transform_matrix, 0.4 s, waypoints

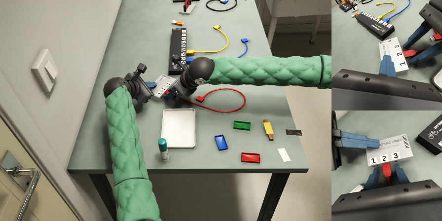R 963 -210 820, 61 22 -76, 33 -94 0, 44. L 1023 -171 843, 28 -78 -55, -91 -3 -41, 0. Camera 283 227 1580, 59 -35 -73, -59 -80 -9
right matrix: 0.722 0.331 0.607 0.963 0.251 -0.944 0.216 -0.210 0.644 -0.003 -0.765 0.820; gripper: 0.044
left matrix: -0.307 -0.909 0.282 1.023 -0.619 -0.034 -0.785 -0.171 0.723 -0.415 -0.552 0.843; gripper: 0.000

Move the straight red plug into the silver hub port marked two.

right matrix: 0.723 0.331 0.607 0.955 0.251 -0.944 0.216 -0.215 0.644 -0.004 -0.765 0.844
left matrix: -0.300 -0.913 0.278 1.022 -0.634 -0.027 -0.773 -0.168 0.713 -0.408 -0.570 0.857
